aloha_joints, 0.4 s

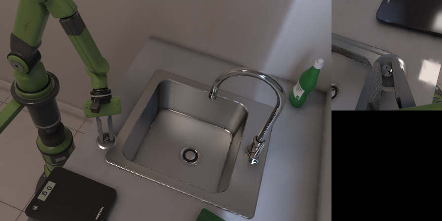R joints -2 20 137 -102 40 -47, 356 -118 964, 36 -55 -76, -83 -55 0, 19. Camera 658 -574 1827, -16 59 -79, 93 36 8
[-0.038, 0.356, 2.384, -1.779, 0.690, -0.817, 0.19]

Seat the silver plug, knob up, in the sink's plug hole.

[-0.124, 0.461, 2.191, -1.806, 0.573, -0.951, 0.00]
